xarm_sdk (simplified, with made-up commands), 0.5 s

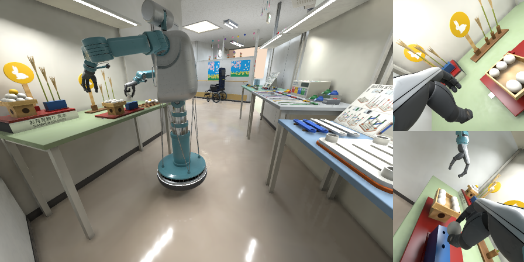R 441 -114 880, 13 22 -97, 68 69 25, 18, tips 15 24 124, 15 70 125, 7 45 63. L 536 187 953, 0 -1 -100, -94 35 0, 56, tips 15 -11 124, 21 -82 125, 4 -82 125. Base. Camera -155 1148 1036, 1 -93 -37, -100 -1 -1
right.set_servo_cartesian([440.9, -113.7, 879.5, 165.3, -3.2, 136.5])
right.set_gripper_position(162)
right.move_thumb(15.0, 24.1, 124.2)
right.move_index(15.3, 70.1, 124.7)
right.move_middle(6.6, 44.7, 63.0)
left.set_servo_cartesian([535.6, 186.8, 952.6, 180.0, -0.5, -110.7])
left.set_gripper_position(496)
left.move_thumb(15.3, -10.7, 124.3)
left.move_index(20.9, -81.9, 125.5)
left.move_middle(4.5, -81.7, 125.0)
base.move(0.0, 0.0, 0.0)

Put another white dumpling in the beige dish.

right.set_servo_cartesian([487.7, -0.9, 894.9, 159.1, -1.9, 151.3])
right.set_gripper_position(25)
right.move_thumb(15.8, 32.4, 122.0)
right.move_index(16.0, 62.1, 122.9)
right.move_middle(6.6, 44.2, 63.7)
left.set_servo_cartesian([535.5, 186.8, 952.3, 180.0, -0.6, -110.7])
left.set_gripper_position(500)
left.move_thumb(15.4, -10.2, 124.2)
left.move_index(20.9, -81.7, 125.5)
left.move_middle(4.5, -81.6, 124.9)
base.move(0.0, 0.2, 0.0)
